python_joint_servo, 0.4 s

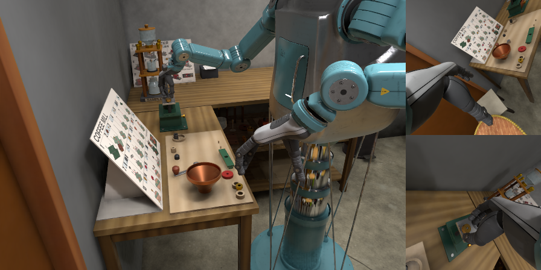R joints 27 38 -20 103 8 -102 75, 486 -406 177, 2 1 -100, 50 -87 0, 33, tips 14 23 124, 24 71 125, 6 71 125. L joints 117 111 -126 138 74 -49 0, 309 350 241, 0 0 -100, -86 50 0, 96, tips 15 12 123, 21 -106 124, 4 -106 125. Torso joints 390. Base. Camera 510 823 588, -12 -88 -46, -99 16 -5
right.servo_j([0.470, 0.669, -0.341, 1.802, 0.131, -1.776, 1.307])
right.gripper.move(0.033)
right.move_thumb(0.014, 0.023, 0.124)
right.move_index(0.024, 0.071, 0.125)
right.move_middle(0.006, 0.071, 0.125)
left.servo_j([2.038, 1.937, -2.193, 2.411, 1.290, -0.864, -0.002])
left.gripper.move(0.096)
left.move_thumb(0.015, 0.012, 0.123)
left.move_index(0.021, -0.106, 0.124)
left.move_middle(0.004, -0.106, 0.125)
torso.move(0.390)
base.move(0.000, 0.000, 0.000)

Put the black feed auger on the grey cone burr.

right.servo_j([0.471, 0.681, -0.332, 1.842, 0.151, -1.792, 1.310])
right.gripper.move(0.032)
right.move_thumb(0.015, 0.023, 0.125)
right.move_index(0.024, 0.070, 0.126)
right.move_middle(0.006, 0.071, 0.126)
left.servo_j([2.038, 1.938, -2.192, 2.412, 1.291, -0.865, -0.002])
